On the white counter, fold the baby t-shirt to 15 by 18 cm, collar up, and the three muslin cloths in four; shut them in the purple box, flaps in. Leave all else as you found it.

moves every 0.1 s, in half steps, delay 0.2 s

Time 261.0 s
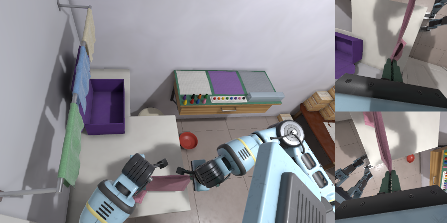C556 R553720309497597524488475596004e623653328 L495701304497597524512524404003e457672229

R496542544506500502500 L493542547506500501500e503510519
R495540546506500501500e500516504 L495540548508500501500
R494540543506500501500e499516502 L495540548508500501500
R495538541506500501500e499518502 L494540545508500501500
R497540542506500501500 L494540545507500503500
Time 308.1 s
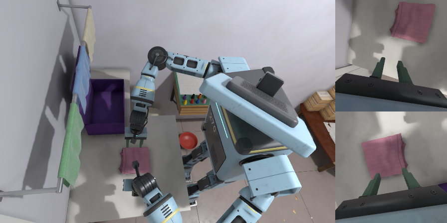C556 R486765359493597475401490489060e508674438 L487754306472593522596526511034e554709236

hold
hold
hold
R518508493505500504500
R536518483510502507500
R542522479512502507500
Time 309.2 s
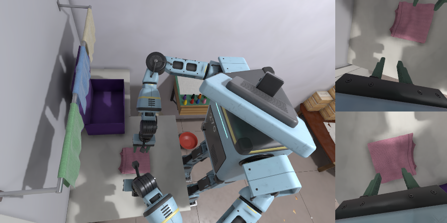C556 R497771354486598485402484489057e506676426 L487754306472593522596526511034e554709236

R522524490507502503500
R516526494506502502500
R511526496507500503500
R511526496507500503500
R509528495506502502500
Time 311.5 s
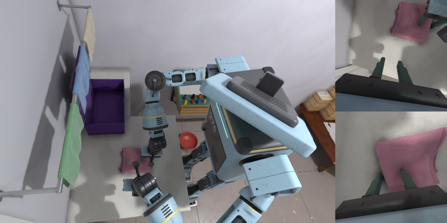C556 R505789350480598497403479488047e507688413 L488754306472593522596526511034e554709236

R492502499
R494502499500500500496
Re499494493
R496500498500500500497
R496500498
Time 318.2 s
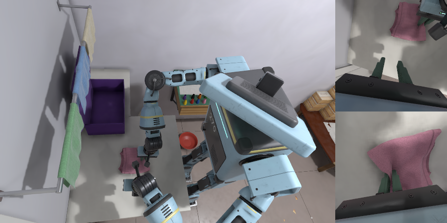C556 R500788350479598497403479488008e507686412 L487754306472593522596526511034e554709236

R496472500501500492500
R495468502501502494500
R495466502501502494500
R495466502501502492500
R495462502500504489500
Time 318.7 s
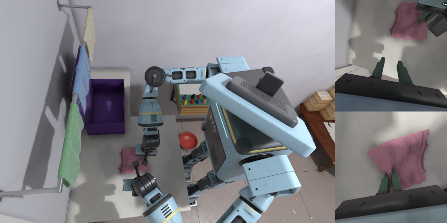C556 R498780350485599498402485489008e506681414 L487754306472593522596526511034e554709236

R494460504501506487500
R493458506501510487500
R493456506500512489500
R496458505500514489500
R495460507501516492500
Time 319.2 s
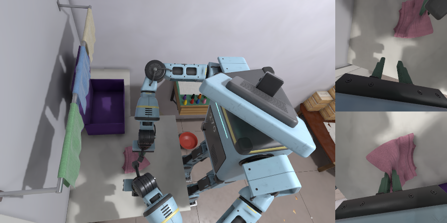C556 R497769351495600499400495494008e506675418 L487754306472593522596526511034e554709236

R497462507501518494500
R502466505500520496500
R502466505501524498500e502472510
R504466506500528500500
R506468507500532500500
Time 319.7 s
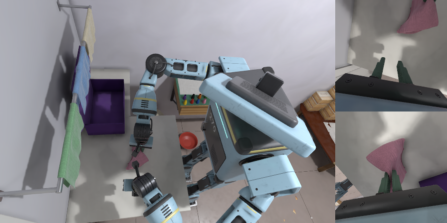C556 R496759353500600500401500511008e506670422 L487754306472593522596526511034e554708236

R510472507500536500500
R510474507500538500500
R511480505500536500500
R512486503500536500500
R508492501500534500500
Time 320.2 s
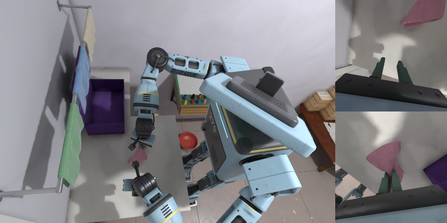C556 R498751355500600500409500541007e507664425 L487754306472593522596526511034e554708236

R508496501500534500500
R511498500501534498500
R511498500500532500500
R511500500500532500500e501490498
R511500500500534500500
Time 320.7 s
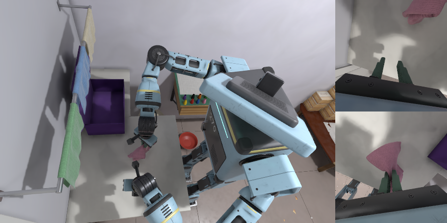C556 R501749355500600500426500567007e507663425 L487754306472593522596526511034e554708236

R512498498500534500500
R512498498500534500500
R512500498500536500500
R513500499500536500500
R514500497500536500500
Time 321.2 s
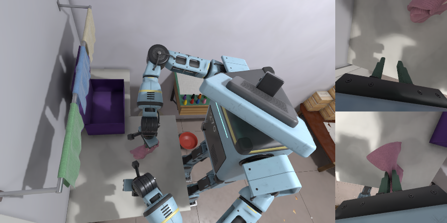C556 R504749355500600500451500587007e507662425 L487754306472593522596526511034e554708236

R512498497500536500500
R513498495500538500500
R512500497501536498500
R508500497501522498500
R503500499500508500500
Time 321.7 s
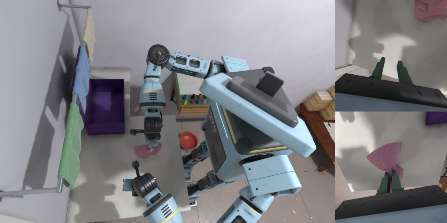C556 R508749354500600500482500598007e507662424 L487754306472593522596526511034e554708236

hold
hold
hold
hold
R499500502
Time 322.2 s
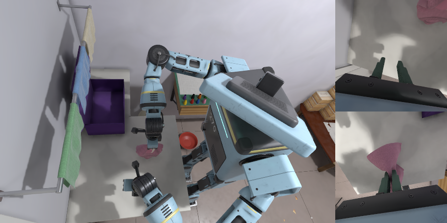C556 R508749354500600500488500599007e507662424 L487754306472593522596526511034e554708236

hold
hold
hold
hold
hold
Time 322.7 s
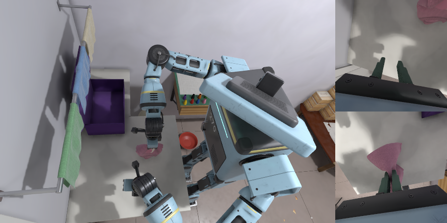C556 R508749354500600500488500599007e507662424 L487754306472593522596526511034e554708236

hold
hold
hold
hold
hold
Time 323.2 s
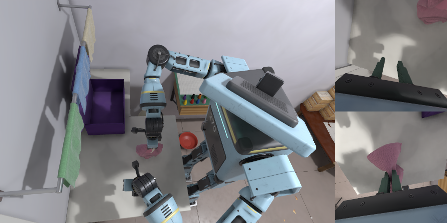C556 R508749354500600500488500599007e507662424 L487754306472593522596526511034e554708236

hold
hold
hold
hold
hold
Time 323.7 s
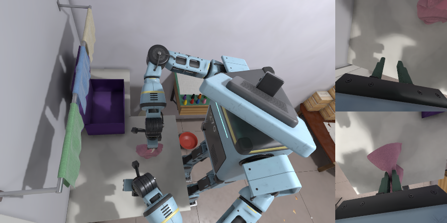C556 R508749354500600500488500599007e507662424 L487754306472593522596526511034e554708236

hold
hold
R499508502e501498498
R499516506e499502497
R499518508
R498518510
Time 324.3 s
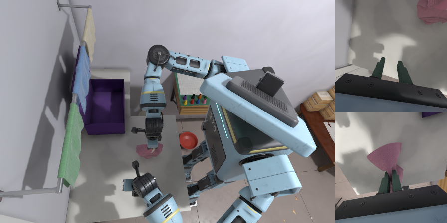C556 R508751354500600500488500599007e507662423 L487753306472593522596526511034e554708236

R498514510
R499516513
R500514515
R499514517
R498512519
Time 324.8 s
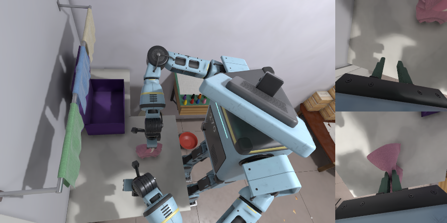C556 R508755358500600500488500599007e507664426 L487754306472593522596526511034e554709236

R497512523
R498512525
R498512525
R498510525
R498510525
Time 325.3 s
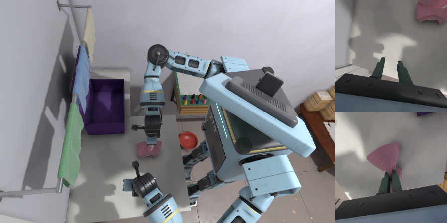C556 R507758364500600500488500599007e507666431 L487754306472593522596526511034e554709236

R497512527
R497514527
R495514526
R495514526
R497514527
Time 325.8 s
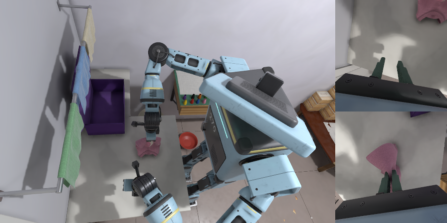C556 R506762371500600500488500599007e508667437 L487754306472593522596526511034e554709236

R499516528e505500518
R497516527
R496514524
R498516525e508520527
R498516525e513530536
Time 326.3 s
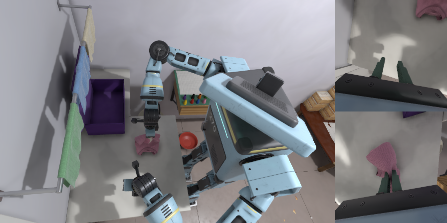C556 R505766378500600500488500599007e510668442 L487754306472593522596526511034e554708236

R497518527498500499500e513526536
R497518527496500500500e513516532
R498520525496500500500e511512529
R497518523494500499500
R499520523494502499500e516520533
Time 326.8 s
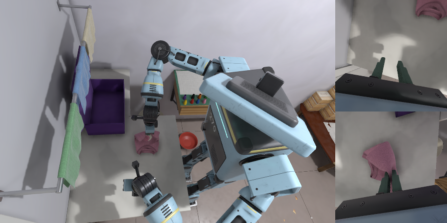C556 R504771385500600497488503599007e513674450 L487754306472593523596526511034e554708236

R499520523494502499500e521530537
R498518521492500499500e520524535
R498516521492500499500
R498518519489500500500
R497516518489500500500
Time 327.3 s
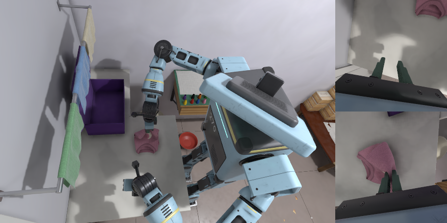C556 R504776390501600490488510599007e518680459 L487754306472593522596526511034e554709236

R498516519487500499500
R499516517486500498500
R498518514484502497500
R498516514482502497500
R498516514481500498500
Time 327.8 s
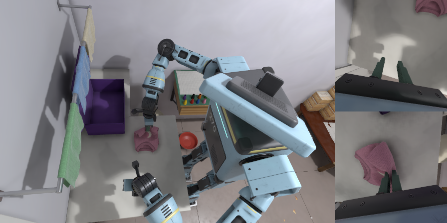C556 R503780395503597478489522597007e523683467 L487754306472593523596526511034e554708236

R496514514482500501500
R499508508489500500500
R499502502
hold
hold
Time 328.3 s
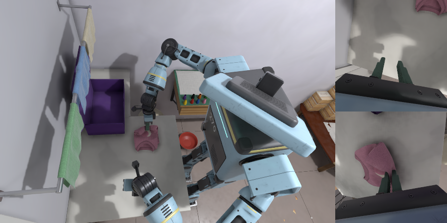C556 R503783397504594466489534593007e528685472 L487754306472593522596526511034e554709236

hold
hold
R502500501
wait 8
R501500503490500498500
R501498507479500498500
R500498511475500498500
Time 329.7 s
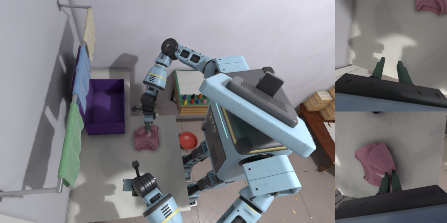C556 R503783397504594466489534593007e529685472 L487754306472593522596526511034e554709236

R498498510475500498500
R498500510477500497500
R498500510477502497500
R499498508477500497500
R501500509477500499500
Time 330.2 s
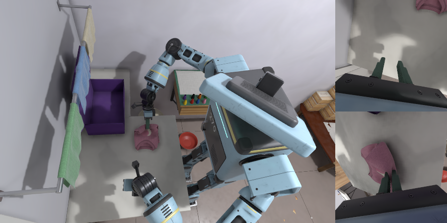C556 R503783400507584446490554583007e537690479 L487754306472593523596526511034e554709236

R499500508478500499500
R498502510479500498500
R499500508479500498500
R499502506479500498500
R499502506479500498500
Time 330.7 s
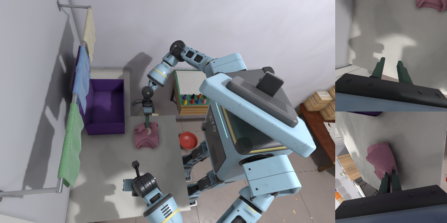C556 R503782402508571430492570571007e543696482 L487754306472593523596526511034e554709236

R501504507479500498500
R501504507479500498500
R499504506479500498500
R499504506479500498500
R499504506481500498500
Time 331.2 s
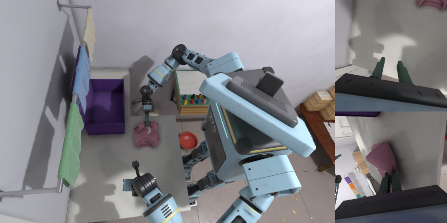C556 R502783404510556418494583556006e546703481 L487754306472593522596526511034e554709236

R500502504
hold
hold
hold
hold
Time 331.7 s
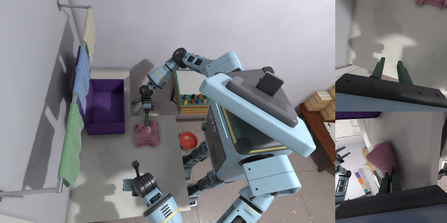C556 R502783405510547412494588547006e547706480 L487754306472593522596526511034e554708236

hold
R500500500500500500507
hold
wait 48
R500500500500500500513
hold
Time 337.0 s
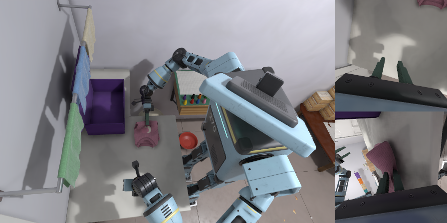C556 R502783405510547412494588547013e547706480 L487754306472593522596526511034e554709236

hold
R501500503
hold
R500500500
hold
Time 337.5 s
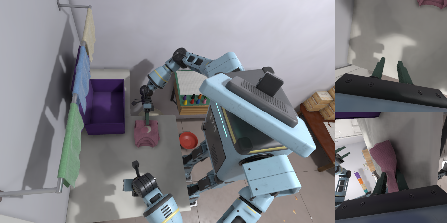C556 R502784405510547412494588547026e547706481 L487754306472593522596526511034e554709236

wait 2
R499500502
R500500504
R499500506
R499500508
R499500508
R499500513
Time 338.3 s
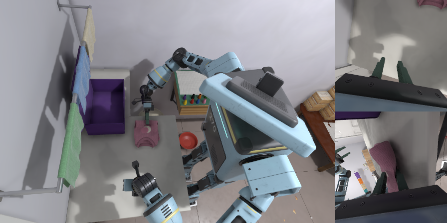C556 R502783407510547412494588547026e547706481 L487754306472593522596526511034e554709236

R497498516502500501500
R498498519
R498498521504500500500
R497498527504500500500
R496496529504500500500
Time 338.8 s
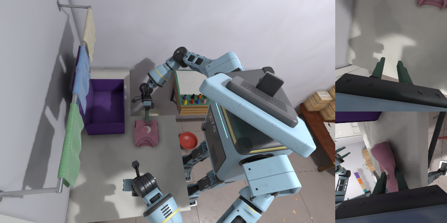C556 R502783411510549413494587549026e548704482 L487754306472593522596526511034e554709236

R496496529506500501500
R497496532506500501500
R497498527
R498500514502500501500
hold
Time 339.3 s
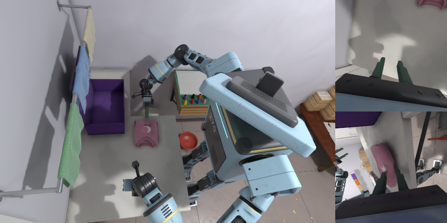C556 R501782419510553416494585552026e550702484 L487754306472593522596526511034e554708236

hold
hold
R500488500511500500507
R498478499521500502515
R498476499524500504500
R499480497525500502507e498460510
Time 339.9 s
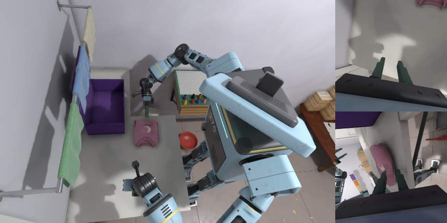C556 R501781419509558419493582557035e550698486 L487754306472593522596526511034e554708236

R500482496525500502500
R499484497525500502508
R502492496525500502500
R500494496524498504500
R499496491527498503500
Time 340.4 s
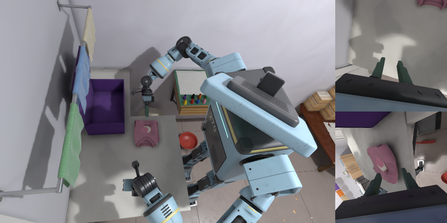C556 R501776418508575435492566575056e549689488 L487754306472593522596526511034e554708236

R500500489530500502500
R502504486532500503500
R503506482532500503500
R502508481532500503500
R501510483529500504500
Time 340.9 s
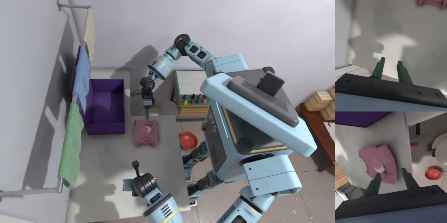C556 R501776416505590457489543590056e544686485 L487754306472593522596526511034e554708236

R500512485523500503500
R500514489516500503500
R501520494510500502500
R501528498504500500500
R501532498503500499500e486510487
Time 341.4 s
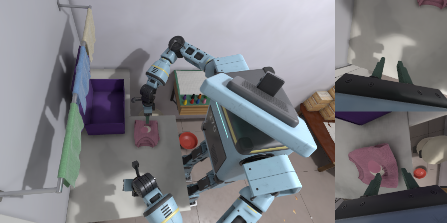C556 R501779412502597477488523597056e537687479 L487754306472593522596526511034e554708236

R502532501e488508488
R500526500
R500518500
R502514501
R500510500
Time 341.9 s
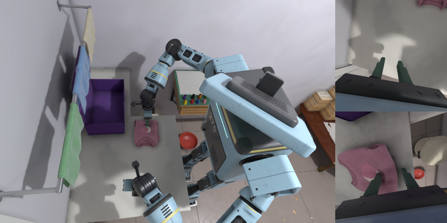C556 R501787411503598479488521597056e534690477 L487753306472593522596526511034e554708236

hold
hold
hold
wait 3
R501504498500500500497
R502504496500500500493
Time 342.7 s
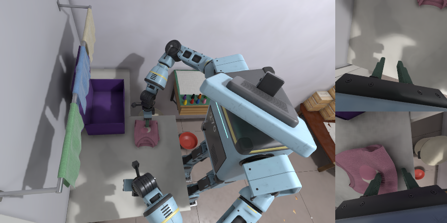C556 R501788412503598480489521597056e534691476 L488754306472593522596526511034e554708236

hold
R501502492498500499497
hold
R501502492497500501496
R501502494
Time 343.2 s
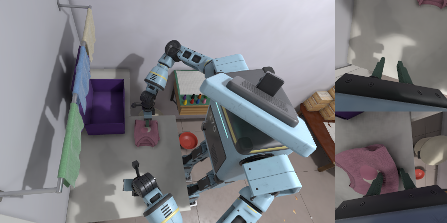C556 R501789411503598480489520597047e534691476 L487754306472593522596526511034e554708236

R501502494500500500496
R501502494
R500500496500500500496
R500500496
R500500496498500499497
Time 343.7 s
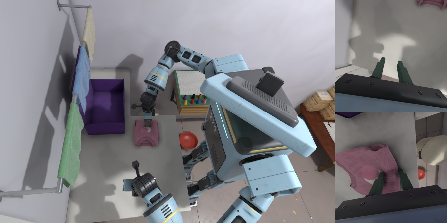C556 R502789409502598480489520597036e533691475 L487754306472593522596526511034e554708236

hold
R501500498500500500496
R502500496
R500500496500500500497
R500500496
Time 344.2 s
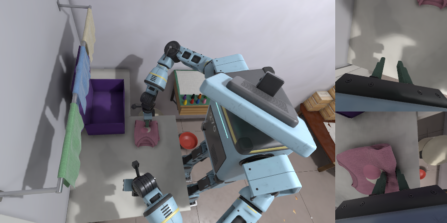C556 R502789409502598479489521597029e533691475 L487754306472593522596526511034e554708236

R502500496500500500496
R502500496
R500502496500500500497
R500500496
R500500496500500500491
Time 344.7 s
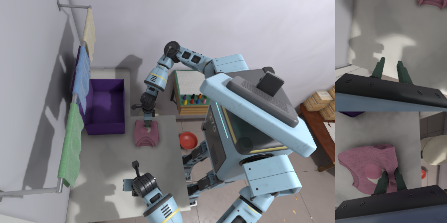C556 R502789407502598479489521597019e532692474 L487754306472593522596526511034e554708236

R500500496
R500500496500500500495
R500498496500500500495
R502500496
hold
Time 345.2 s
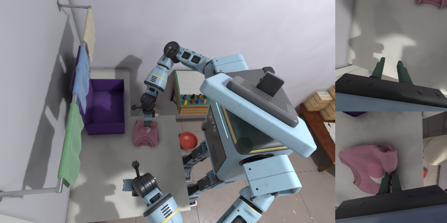C556 R502788406502598479489521597006e532692474 L487754306472593522596526511034e554708236

hold
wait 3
R500494500504500500500
R500484500506500501500
R499476497508500501500
R499474497508500501500
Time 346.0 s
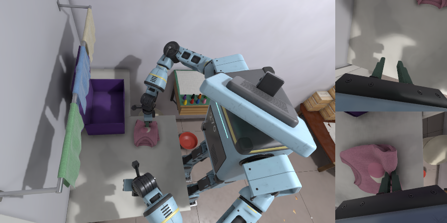C556 R502786406502598481489519598006e531691474 L487754306472593522596526511034e554708236

R499472497508500501500
R501470498508500501500
R501466498509500499500
R502466496509500499500
R500462496509500499500e488478493
